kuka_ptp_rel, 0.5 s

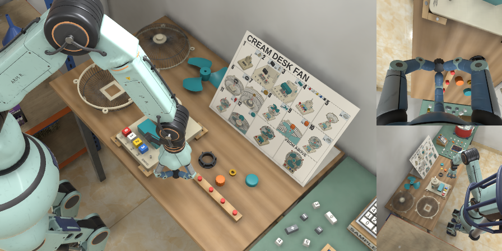R joints 43 36 113 12 25 -38, 311 -319 70, 1 -1 -100, 96 -27 1, 19, tips 0 -18 132, 15 9 132, -15 8 132. Torso joints 278. Base. Camera -75 -794 1168, 39 43 -81, 74 -67 0

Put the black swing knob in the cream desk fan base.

PTP_REL {A1 -9.74, A2 -5.46, A3 13.00, A4 1.39, A5 -8.27, A6 -15.68}
GRIP(4.8)
